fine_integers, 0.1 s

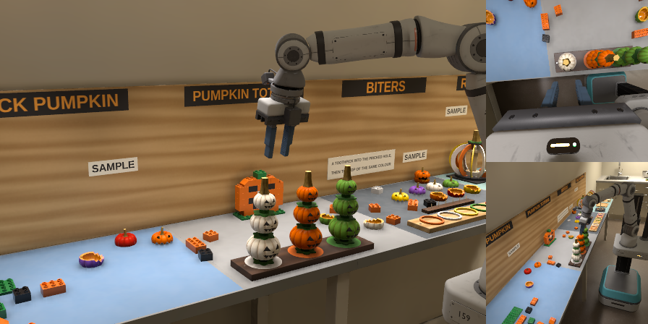R 473 -347 1102, 0 -21 -98, -100 2 0, 33. Base. Camera 1152 578 1334, -52 -82 -22, -84 54 1
47272,-34704,110152,20878,-21302,2258,3294,0,0,0

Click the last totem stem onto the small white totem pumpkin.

47318,-34388,110125,20874,-21322,2228,3294,-5,-1,0
